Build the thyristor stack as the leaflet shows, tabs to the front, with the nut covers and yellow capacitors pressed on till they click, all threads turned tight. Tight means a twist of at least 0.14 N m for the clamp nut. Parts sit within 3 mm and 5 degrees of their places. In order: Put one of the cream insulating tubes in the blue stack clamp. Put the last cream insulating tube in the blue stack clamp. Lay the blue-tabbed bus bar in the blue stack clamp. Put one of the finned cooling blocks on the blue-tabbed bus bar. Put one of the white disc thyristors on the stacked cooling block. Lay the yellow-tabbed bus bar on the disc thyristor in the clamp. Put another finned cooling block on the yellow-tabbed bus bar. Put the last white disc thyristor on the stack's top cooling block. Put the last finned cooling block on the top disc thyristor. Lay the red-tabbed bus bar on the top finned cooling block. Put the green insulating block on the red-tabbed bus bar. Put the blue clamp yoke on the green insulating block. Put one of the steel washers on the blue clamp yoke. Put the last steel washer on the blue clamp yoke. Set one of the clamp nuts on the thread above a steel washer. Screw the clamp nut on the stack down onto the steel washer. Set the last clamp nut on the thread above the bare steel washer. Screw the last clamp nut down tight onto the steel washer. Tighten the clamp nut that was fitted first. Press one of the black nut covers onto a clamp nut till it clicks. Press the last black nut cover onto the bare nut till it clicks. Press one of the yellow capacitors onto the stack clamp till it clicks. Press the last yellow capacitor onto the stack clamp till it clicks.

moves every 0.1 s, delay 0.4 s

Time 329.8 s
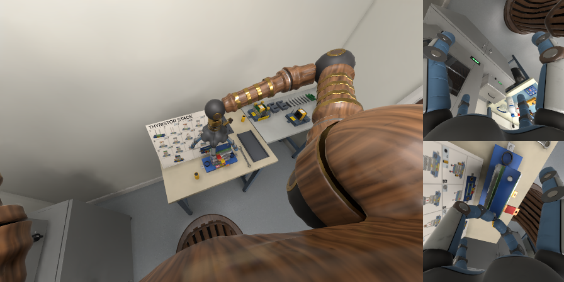C555 R503665355500600500494500400007t500487664i622500675m500515664r379500675e601560366 L370584204500600500593500538196t500610679i610500679m500390679r390500679e382519305 E478555

R501503499
R501504499
R501504499
R500505499
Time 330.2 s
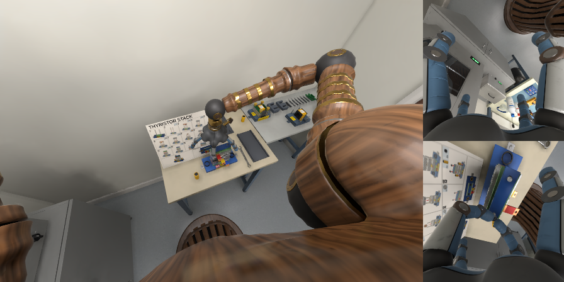C555 R503665355500600500494500400007t500487664i622500675m500515664r379500675e601560366 L370584204500600500593500538196t500610679i610500679m500390679r390500679e382520305 E478555

R500505499
R500503499
hold
hold
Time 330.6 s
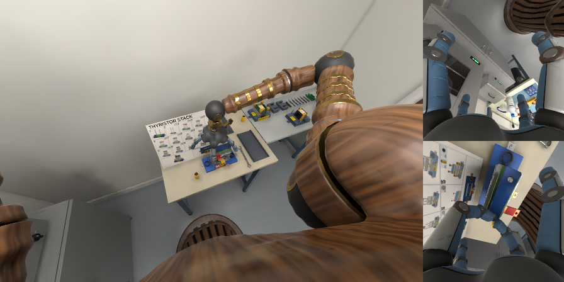C555 R503667355500600500494500400007t500487664i622500675m500515664r379500675e601562366 L370584204500600500593500538196t500610679i610500679m500390679r390500679e382520305 E478555

Rt500503498m500494496
Rt500501499m500498498
Rt500499500m500501500
Rt500498500m500502500
Rt500498500m500503500
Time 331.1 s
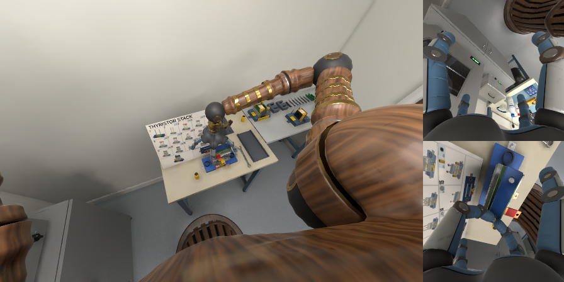C555 R503669355500600500494500400007t500487664i622500675m500515664r379500675e601563367 L370584204500600500593500538196t500610679i610500679m500390679r390500679e382520305 E478555

Rt500493500i510500494m500506500r490500494
Rt500493499i516500490r483500489
Rt500495499i516500489r481500488
Ri514500490m500501500r485500490
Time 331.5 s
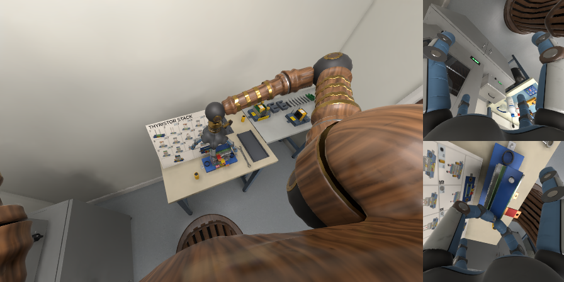C555 R503669355500600500494500400010t500486664i622500675m500516663r379500675e601563367 L370584204500600500593500538196t500610679i610500679m500390679r390500679e382520305 E478555

Ri510500492r491500493
hold
Ri502500498r497500497
Ri504500497
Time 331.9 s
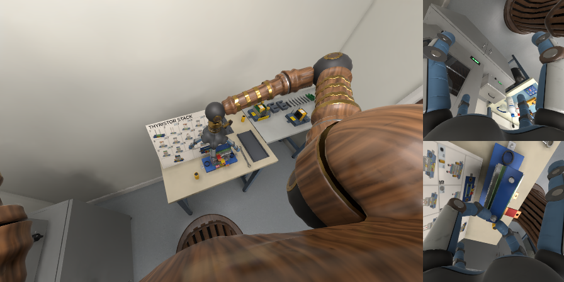C555 R503669355500600500494500400022t500479663i637500665m500521663r361500663e601563367 L370584204500600500593500538196t500610679i610500679m500390679r390500679e382520305 E478555

Rr496500496
Ri502500498
R502497499t500503500i501500499m500497499r497500497
R505486501500504500500t500502499i499500501m500497498r498500498
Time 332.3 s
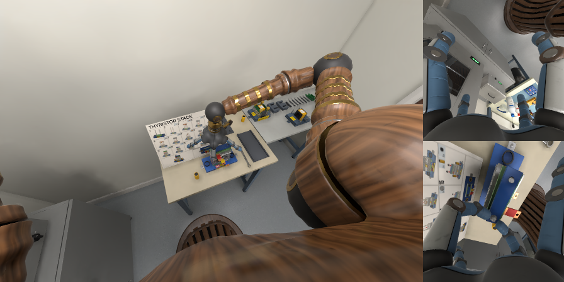C555 R503669355500600500494500400022t500479663i643500661m500521663r357500660e601563367 L370584204500600500593500538196t500610679i610500679m500390679r390500679e382520305 E478555

R511475504500509500500t500503498i493500506m500494497r501500501
R520475509500513500500t500501500i500499500m500499500r496500497
R528482512500517500500t500502499i498500502m500497498r498500498
R533489514500519500500t500500501i504500497m500501501r496500496e531489480
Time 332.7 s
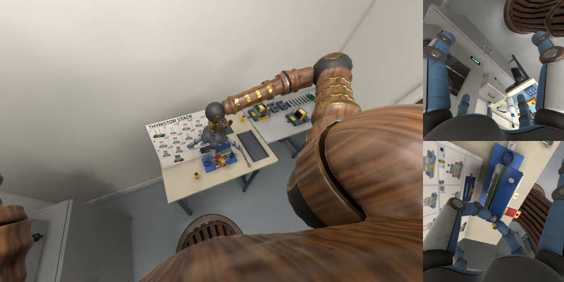C555 R504668355500600500493500400019t500480663i646500658m500519663r358500661e602561366 L370584204500600500593500538196t500610679i610500679m500390679r390500679e382520305 E478555

R534493516499519500500m500501501r496500496e530491479
R534497517499519500500m500502502e528495479
R534498517500519500500r497500497
R534499516500519500500r497500497
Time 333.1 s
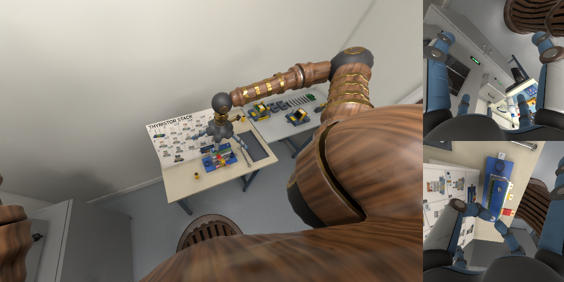C555 R513658360500600500472500404014t500483662i644500659m500516661r358500661e614555358 L370584204500600500593500538196t500610679i610500679m500390679r390500679e382520305 E478555

R534501516500519499500
R533502517500519499500r497500497
R532502518500519500500r497500497e516498483
R529503519500519500500r497500497e513499486
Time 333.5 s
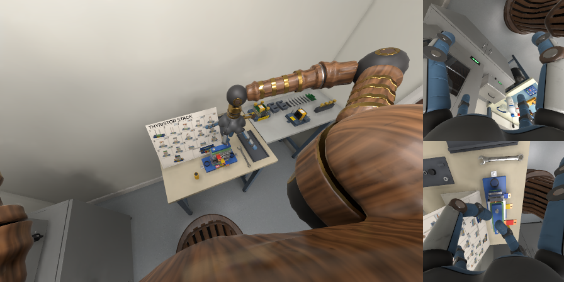C555 R528657367499600499445499416016t500482662i645500659m500518663r359500662e627554348 L370584204500600500593500538196t500610679i610500679m500390679r390500679e382520305 E478555

R526504520501519499500r493500494
R522506521500519499500
R520507522500519500500r492500493
R517509523500519500500r497500497
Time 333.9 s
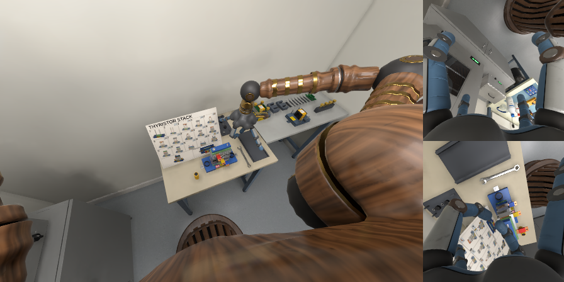C555 R542659376499600499423499436016t500482662i645500659m500518663r361500664e635554340 L370584204500600500593500538196t500610679i610500679m500390679r390500679e381520306 E478555

R514509524501519499500
R511510526501519499500e495509507
R507512527500519500500e490510511
R504514529500519500500
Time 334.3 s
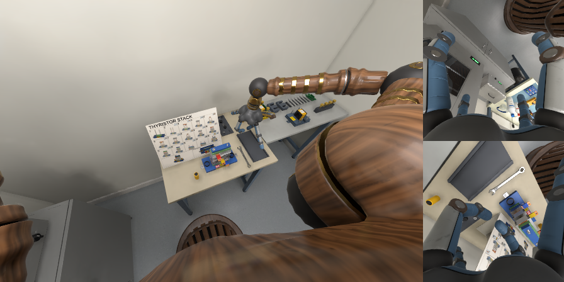C555 R552662386499600499408498461016t500482662i645500659m500518663r354500658e638558337 L370584204500600500593500538196t500610679i610500679m500390679r390500679e382520306 E478555

R501514530501519499500
R497514532501518499500
R494518532501518500500
R492518533501519500500e477517521
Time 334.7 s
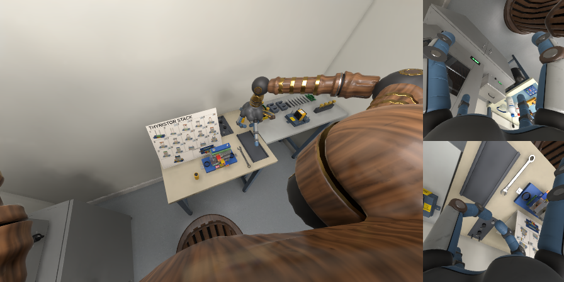C555 R556667398499600498401499489016t500482662i645500659m500518663r354500658e635562341 L370583204500600500593500538196t500610679i610500679m500390679r390500679e382520306 E478555

R490519533501519500500e474516522
R488519533501519499500
R486521531501519499500
R484520530501519500500
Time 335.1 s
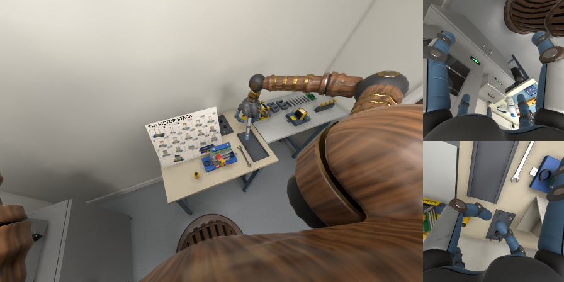C555 R555674412499600498402499518016t500482662i645500659m500518663r354500657e627569348 L370583204500600500593500538196t500610679i610500679m500390679r390500679e382519305 E478555

R482520527501519500500e468519519
R476520519501518500500e468515518
R470520507501516500500
R465519488501511500500
